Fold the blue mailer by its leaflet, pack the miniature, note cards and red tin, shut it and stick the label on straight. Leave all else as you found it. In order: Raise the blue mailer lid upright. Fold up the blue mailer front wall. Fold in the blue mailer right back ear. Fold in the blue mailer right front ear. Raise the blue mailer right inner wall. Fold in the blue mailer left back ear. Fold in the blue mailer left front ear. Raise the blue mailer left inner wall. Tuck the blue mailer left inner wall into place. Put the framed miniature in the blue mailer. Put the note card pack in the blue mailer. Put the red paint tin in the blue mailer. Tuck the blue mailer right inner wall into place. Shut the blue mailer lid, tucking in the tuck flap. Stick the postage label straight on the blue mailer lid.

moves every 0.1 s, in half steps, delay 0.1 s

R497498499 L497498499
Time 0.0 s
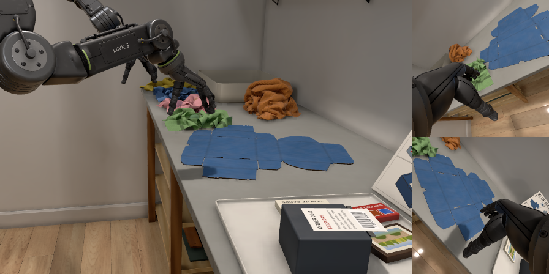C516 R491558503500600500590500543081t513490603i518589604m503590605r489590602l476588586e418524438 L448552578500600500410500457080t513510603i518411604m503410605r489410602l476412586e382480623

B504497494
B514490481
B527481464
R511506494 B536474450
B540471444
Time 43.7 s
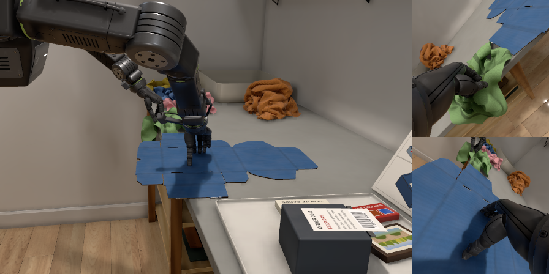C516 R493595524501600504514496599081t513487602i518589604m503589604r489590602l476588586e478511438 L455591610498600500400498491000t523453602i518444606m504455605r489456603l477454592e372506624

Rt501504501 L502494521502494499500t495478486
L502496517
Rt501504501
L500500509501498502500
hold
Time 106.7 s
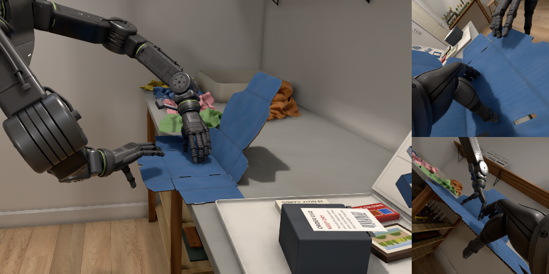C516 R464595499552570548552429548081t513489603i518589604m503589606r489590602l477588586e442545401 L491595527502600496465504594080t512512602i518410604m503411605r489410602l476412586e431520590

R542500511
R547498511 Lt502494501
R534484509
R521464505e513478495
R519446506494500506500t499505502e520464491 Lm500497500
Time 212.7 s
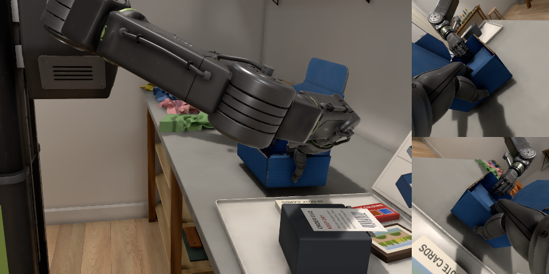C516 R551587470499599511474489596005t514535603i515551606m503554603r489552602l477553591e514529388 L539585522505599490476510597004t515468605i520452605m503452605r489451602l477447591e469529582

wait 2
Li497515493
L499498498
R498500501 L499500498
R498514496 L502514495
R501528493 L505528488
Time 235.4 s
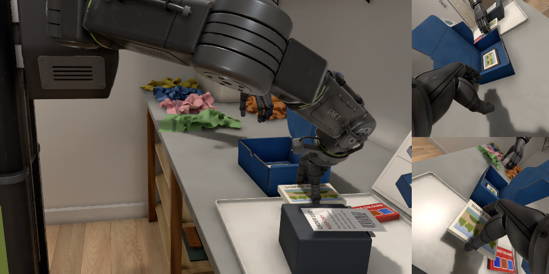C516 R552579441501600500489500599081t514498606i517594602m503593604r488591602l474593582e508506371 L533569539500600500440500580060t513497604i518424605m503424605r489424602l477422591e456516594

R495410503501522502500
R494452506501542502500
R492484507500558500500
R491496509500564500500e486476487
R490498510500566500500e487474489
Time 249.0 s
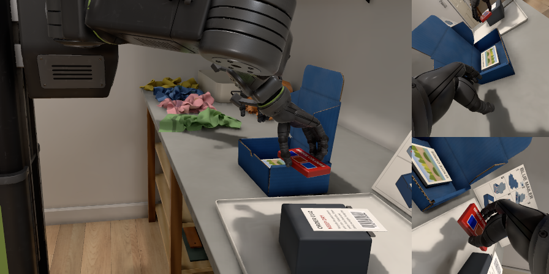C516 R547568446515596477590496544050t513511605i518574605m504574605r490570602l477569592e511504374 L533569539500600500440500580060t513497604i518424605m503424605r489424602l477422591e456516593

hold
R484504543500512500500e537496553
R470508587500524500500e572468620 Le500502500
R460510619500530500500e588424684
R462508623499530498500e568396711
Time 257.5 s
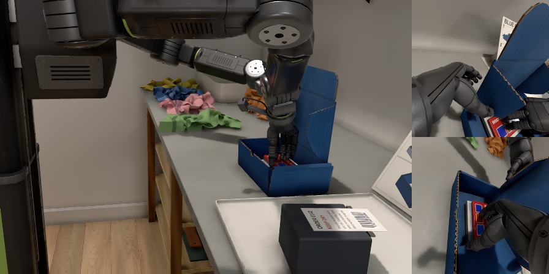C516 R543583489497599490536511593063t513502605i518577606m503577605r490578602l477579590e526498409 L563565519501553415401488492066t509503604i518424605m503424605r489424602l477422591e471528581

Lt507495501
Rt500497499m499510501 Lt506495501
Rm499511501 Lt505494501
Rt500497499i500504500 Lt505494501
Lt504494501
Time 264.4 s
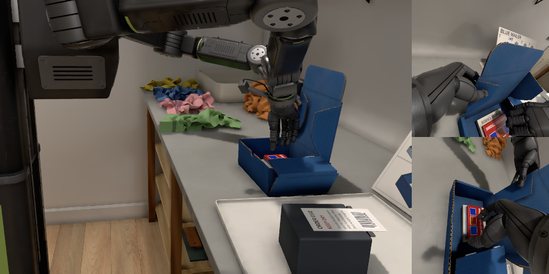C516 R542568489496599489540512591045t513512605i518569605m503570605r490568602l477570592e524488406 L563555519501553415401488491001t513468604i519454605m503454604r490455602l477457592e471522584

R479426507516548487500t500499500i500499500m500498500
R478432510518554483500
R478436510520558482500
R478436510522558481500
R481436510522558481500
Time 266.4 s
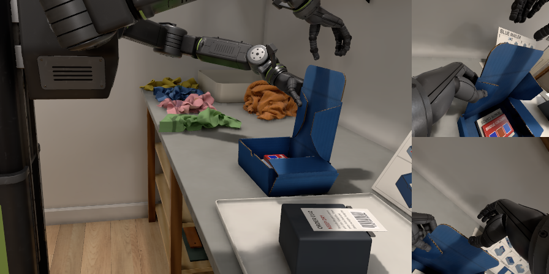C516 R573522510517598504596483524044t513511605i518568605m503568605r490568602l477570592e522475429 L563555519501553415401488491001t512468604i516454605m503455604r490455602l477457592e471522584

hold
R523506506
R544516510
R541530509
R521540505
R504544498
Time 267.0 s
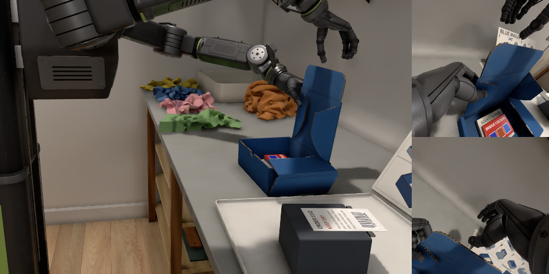C516 R580525512516599504596483524044t513511605i518568605m503568605r490568602l477570592e523480433 L564555519501553415401488491001t512468604i516454605m503455604r490455602l477457592e471522584

R495542496
R480526493e503506494
R465510489e500490487
R452502487
R447506486
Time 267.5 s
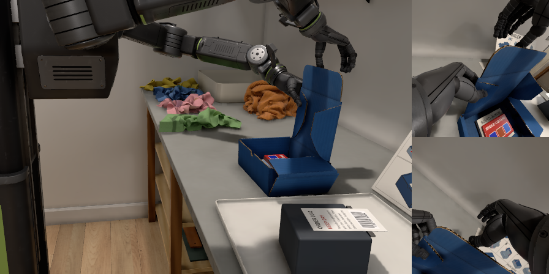C516 R576532511517598504596482524043t513513605i518568605m503568605r490568602l477570592e523480430 L563555519501553415401488492001t512468604i516455604m503455604r490456602l477457592e471522584

R451516485 Lt502469483i501515494r500502499
R458526489t499496500
R467532490 Li501512495l500501499
R475536491t499494500
R481538494
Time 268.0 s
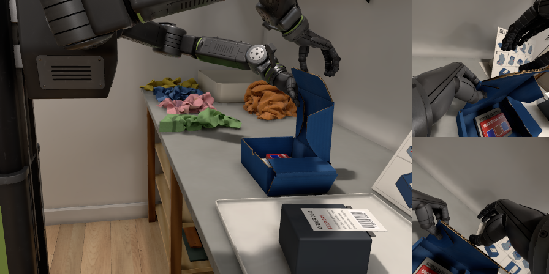C516 R567535508517598504596482523039t513516604i518568605m503568605r490568602l477570592e524481427 L563555519501553415401488492001t510470604i514457604m504456603r490455602l477457592e471522584

R486538496t499490500
R492530498t499488500
Rt499485501
Rt499485501
Rt499484501
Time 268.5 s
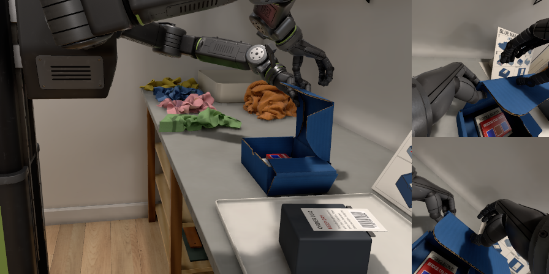C516 R564540508517598504596483524038t513517603i518568605m503568605r490568602l477570592e524483427 L563555519501553415401488492001t510470604i514457604m504456603r490455602l477457592e471522584

Rt499483501
Rt499483501 Lt505466482i502512494r500502500
Rt499483500
hold
Rt500491499 Li500510495r500503499
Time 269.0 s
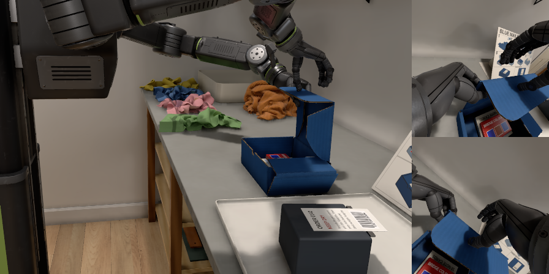C516 R564541508517599504596483524050t512505605i518568605m503568605r490568602l477570592e524483427 L563555519501553415401488492001t510470604i517457604m504456603r489455603l477457592e471522584

Rt500495499
Rt500498500
Rt501500500 Li501512495m500509495r501504499
Rt501502500
Rt501503500
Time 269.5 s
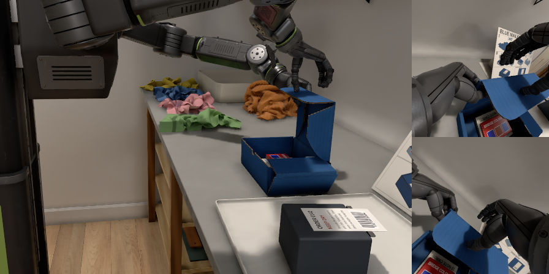C516 R564541508517599504596483524052t512503604i518568605m503568605r490568602l477570592e524483427 L563555519501553415401489492001t510470604i516456605m501455604r489455603l477457592e471522584

Rt501504500 Li500511495m503507496
Rt501505500
R502498499t501498500i500507500m500506500r500507500l500504500
R504490500t501496500i500508500m500508500r500508500l501505500 Li501514493m501510494r500505498l499500500
R507478501t501495500e496486502
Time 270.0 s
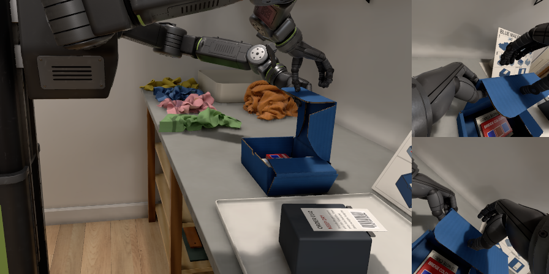C516 R565540508517599504596483524056t512504604i518573606m503573605r490573602l477573592e524483427 L563555519501553415401489491001t511469604i516455605m504455604r489454603l476457592e471522584

R507472501 Li500513494m500511494
R507468501t501497500l500502500 Li498508497m501510494r501505498l501501500
R503464501l499502499 Lm502508495
R502460499 Li500513494m502508495
R499458498 Li499511495m500512493l501500500
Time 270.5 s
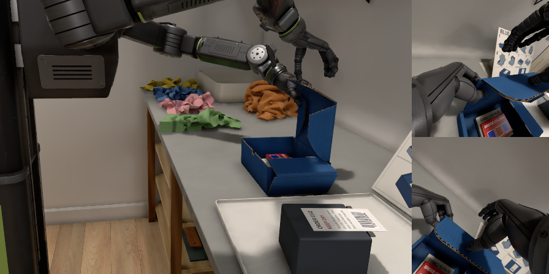C516 R566533508517598504596483524062t513501604i518576606m503576605r490576602l478575592e523479427 L563555520501553415401488491001t511468604i518455605m504454603r489454603l476458592e471522584

R493456483l499503499
R473454446t500501500e489468447 Li500514493m502509495
R455464408498492501500t500502500e482458403 Li499511495m503507496
R451494383496472505500e480476370 Li497508496
R452528378492452511500e479508352 Li496506497m502509495
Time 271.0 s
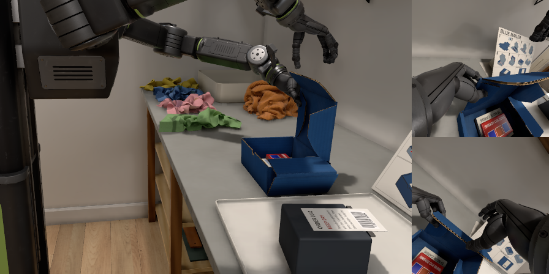C516 R560525496517599505594483529061t513502604i518576605m503576605r490576602l477576591e520472412 L563555520501553415401488491001t512468604i519455605m502454603r489454603l477458592e471522584

R457554378491440514500e473534349 Li498510496
R458562380490436515500e462542354 Li498513495m501511494r501507497
R459562381490434515500
R461562385490434515500
R467564400493434513500i500498500 Lt503469483i500514494m503509496
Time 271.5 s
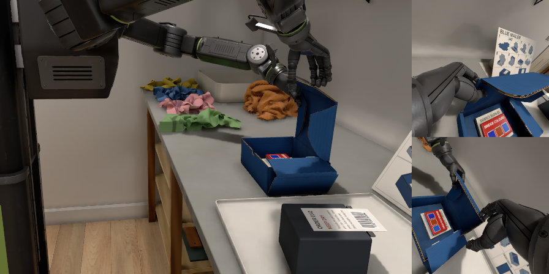C516 R551538469505600502570495571062t513502604i518578605m503576605r490576602l477576591e512480380 L563555519501553415401489491001t511468604i516455605m500454603r489454603l476457592e471522584

R478564421496434509500
R491562450500432504500
R503560471505432502500 Li497510496m502510495
R507560483509434500500 Li496508496r501506498
R509560486508434498500
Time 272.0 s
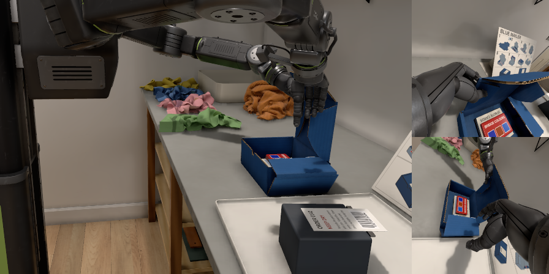C516 R549552458500600504526496597061t513502604i518576605m503576605r490576602l477576591e508492371 L564555520501553415401488491001t512468604i519454605m502454604r489454603l477457592e471522584

R508558489508436498500 Li498512495
R507550492508444498500
R503534494506462499500
R502518495504478498500
hold
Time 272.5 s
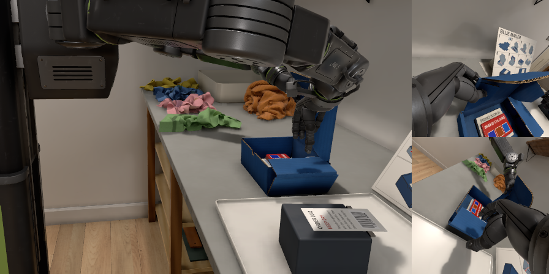C516 R551562456499600509489491599061t513502604i518576605m503576605r490576602l477576591e511503374 L564555520501553415401488491001t511468604i519454605m502454604r489454603l477457592e471522584

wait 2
Lt502472486i498511495m502509495
Lt500486495i499505498m501504498r501503499
L497500499t500501500i500499500m499500500r500499500
Lm499499500l500499500
Lt500501499i500498500m500498500r500498500l500498500
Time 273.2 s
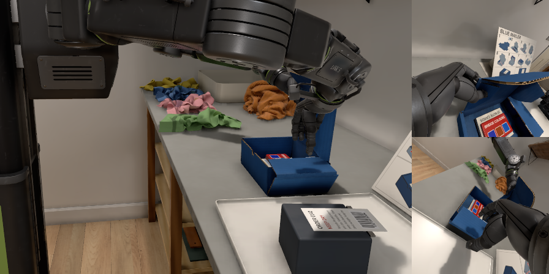C516 R551562456499600509488491599061t513502604i518576605m503576605r490576602l477576591e511503374 L563555520501553415401488491004t512470605i519453605m501453604r489453603l477457592e471522584

L497500499t500501499i500497500m500497500r500497500l500496500
Lt500502499i500496500m500496500r500496500l500495500
Lt500508500i500489500m500490501r500490499l500488500
Lt501514500i500483499m501485501r500487499l500485501
Lt501521499i499482499m501483501r500484499l500480500
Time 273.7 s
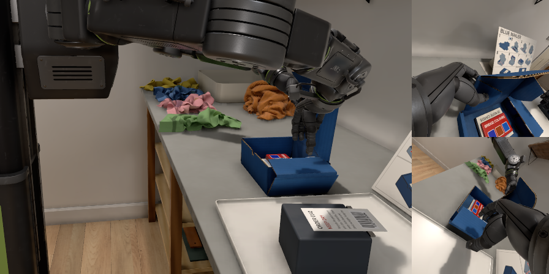C516 R551562456499600509488491599061t513502604i518576605m503576605r490576602l477576591e511503374 L563555520501553415401488491024t512479604i519442605m502443605r489443603l477445592e471522584

Lt502525498i498483500m501482501r500483500l498479500
Lt502523497i498488500m501487500l500486499
Lt501511499r500491500l501493499
Lt500498501i500498500l502497499
Lt499492502
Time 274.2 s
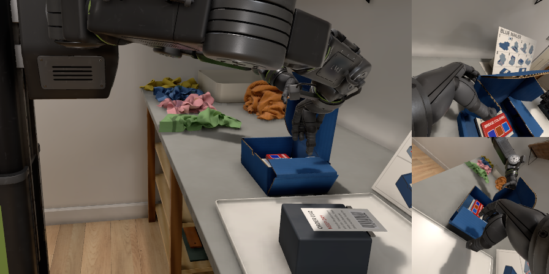C516 R551562456499600509488491599061t513502604i518576605m503576605r490576602l477576591e511503374 L563555519501553415401488491068t513505603i517424605m503424605r489425603l477426592e471522584

Lt499492501
L498498501t499493501
L497498504t500495501
Lt500496501
L495498512
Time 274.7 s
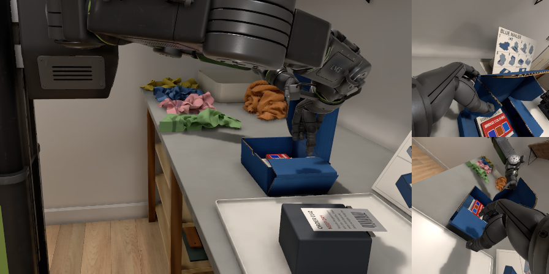C516 R551562456499600509488491599061t513502604i518576605m503576605r490576602l477576591e511503374 L563555520501553415401488491059t512496605i518425605m503424605r489424602l477423591e470522584

L491496521
L488494529t500499500
L488492533t500501500
L484490550e479494516
Re506494506 L475490575t500502499
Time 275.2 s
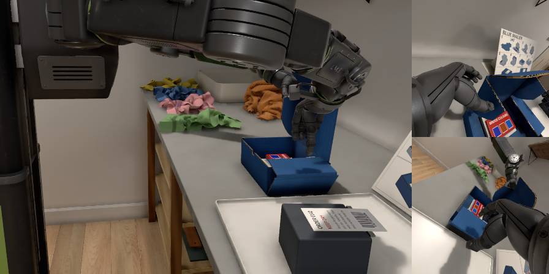C516 R551562456499600509488491599061t513502604i518576605m503576605r490576602l477576591e511503374 L562554527501553415401488491058t512495605i518425605m503424605r489424602l477423591e467522586

L457494585512504498500
L435504578531512495500t500501500
L416514563551518493500
L406520553561522492500
L404522541564522493500
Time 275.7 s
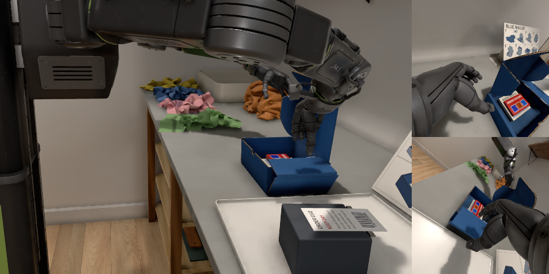C516 R551562456499600509488491599061t513502604i518576605m503576605r490576602l477576591e511502374 L547556544497573431400494497060t512497605i518425605m503424605r489424602l477423591e453516594

L408526527567520493500
L423528496568510495500
L441528462569500497500
L455526438567490498500
L466522432563488495500
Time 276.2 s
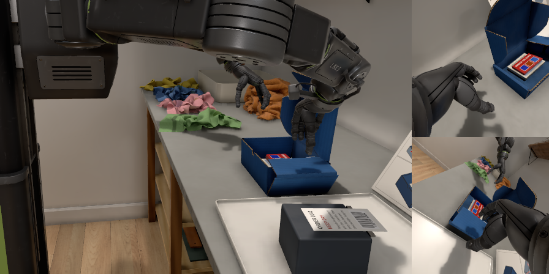C516 R550562456499600509488491599061t513502604i518576605m503576605r490576602l477576591e511502374 L531564543496597476400496500060t512497605i518425605m503424605r489424602l477423591e448511597

L476516447549488494500
L484508466531492495500
L491502482516496496500
hold
hold
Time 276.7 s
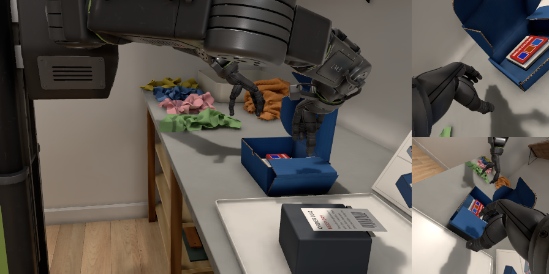C516 R551562456499600509488491599061t513502604i518576605m503576605r490576602l477576591e511502374 L528566537501600500400501494060t512497605i518425605m503424605r489424602l477423591e456514594

hold
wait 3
L495498498
hold
hold
hold
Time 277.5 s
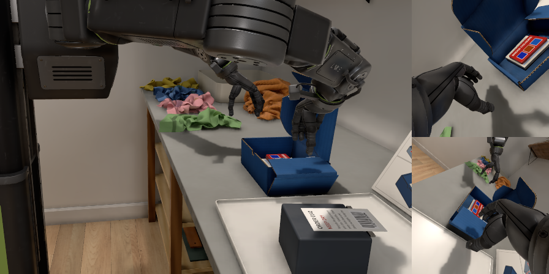C516 R551562456499600509488491599061t513502604i518576605m503576605r490576602l477576591e511502374 L527566537500600500400500494060t512497605i518425605m503424605r489424602l477423591e456514594

hold
Lt500502500i500496499m500499500
Lt500512499i500486497m500492499r500496499l500499500
Lt500523494i500476492m500482496r500488498l499492496
Lt499528488i500475489m500474491r500476493l498484491
Lt500523486i500479488m500476489r501474490l498478485
Lt498513489i500487491r500477487l498479483
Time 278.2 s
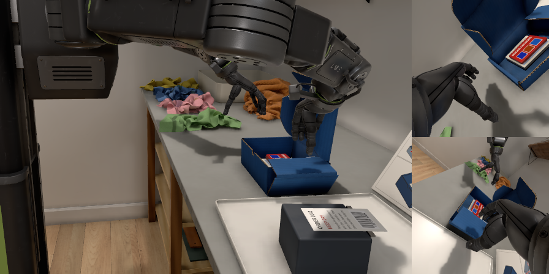C516 R551562456499600509488491599061t513502604i518576605m503576605r490576602l477576591e511502374 L527566537500600500400500494080t512522598i518399596m503403599r489407599l476414587e456514594

Lt501505494m500490493r500487491
Lt501502497
Rt500504500i500503500m500503500r500503500l500503499
Rt502517501i500501501m500512500r500508500l501507497 Ll499497496
Rt502522501l500508497
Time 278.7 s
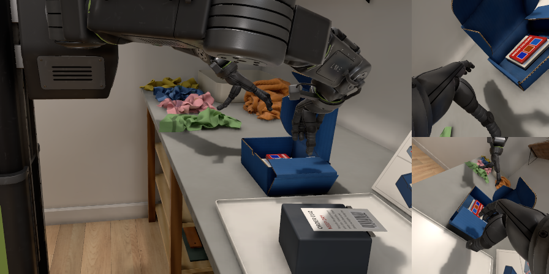C516 R551562456499600509488491599060t513504604i518577605m503577605r490578602l477578591e511502374 L527566537500600500400500494080t513531589i518390590m503389591r489390588l475397573e456514594

Rt502520500i500501501m500509500r500506500l500508496
Ri500503500m500504500r500505500l499506497
Ri500504500r500505500
Ri500505500r500505500
Ri500504499m500501500
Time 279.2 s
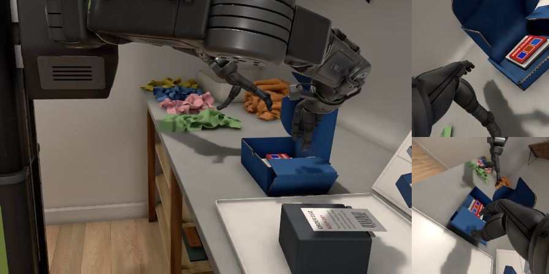C516 R551562456499600509488491599046t516527605i518582606m503589605r490589602l477588586e511502374 L527566537500600500400500494080t513531589i518390590m503389590r489390588l474396571e456514594

Ri500506499
Ri500506498
Ri500503499
Ri500502500
hold
Ri499500500
Ri500501500 Lt500499501i500501501m500501501r500501501l501502502
R499510498510500501500 L502504462500496500500t500494506i500507506m500507506r500506505l502506507
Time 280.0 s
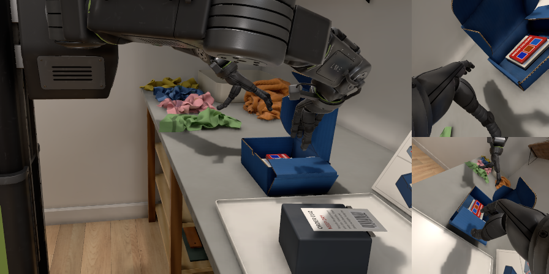C516 R551562456499600509488491599049t515527605i517588604m503590605r489590602l477588586e511502374 L527566537500600500400500494080t513531589i518390590m503389590r489390588l474396571e456514594

R500524496524498503500 L510510413500490500500t500489509i500512509m500512509r500511509l502510510e585516454
R501538490537496505500 L517516368498484501500t500489508i500513509m500512509r500512509l501505505e629504424
R502544487542496507500 L524518351500482500500t500492505i500506504m500505504r500505504l500504504e648478400
R502544487544498506500 L529520352500486500500i500504503m500505503r500504503e645458381
R500544491541498505500e481576499 L534522361502490499500t500498501i499500500m500501500e631444368
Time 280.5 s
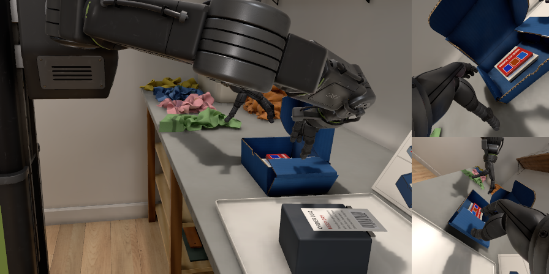C516 R551568455495595530486469594050t515527605i518590604m503590605r489590602l477588586e508513371 L531569514500600500401500485080t513519598i518402599m503401600r489401597l476405580e481512577

R499532494531498504500e486564503 L551522393500494500500t500500499i500506503m500505502e599438376
R496518497 L574522431t500504498i500501501m500501501e570444399
L580522471499498498500t500499501e539474433
R497498504502500499500 L571526496t500492503i500504501m500501500e521498459
R497498504 L545522508t500501500i500500499m501500500e508512482
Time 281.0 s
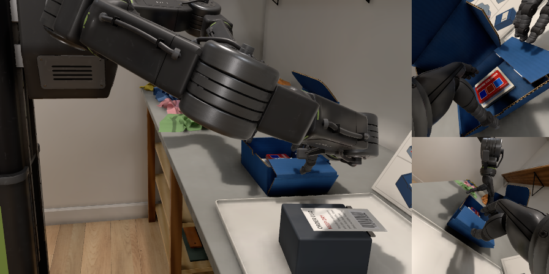C516 R551574454493588546486453587050t515527605i518590604m503590605r489590602l477588586e506521372 L545575495499600501402500481080t513519599i518404601m503404602r489403599l476406581e497503557

L524514507t500501500i500499499
L509506504t500502500m500499500
Lt500499500
hold
hold
